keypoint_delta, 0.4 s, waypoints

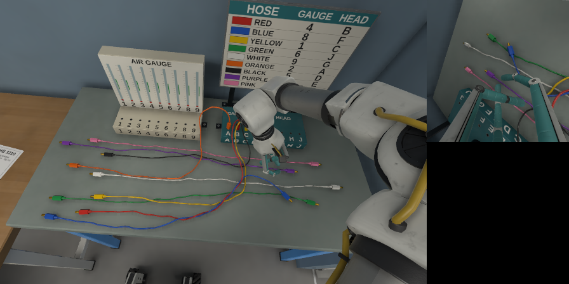R 264 633 312, 50 86 -8, -85 51 12, 43, tips 0 53 154, 13 8 199, -13 8 200. Base. Camera 692, 5 84 54, 100 -6 0

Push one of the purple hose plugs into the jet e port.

R502505499498501502505497500t500500500i500500500m500500500 B500501500
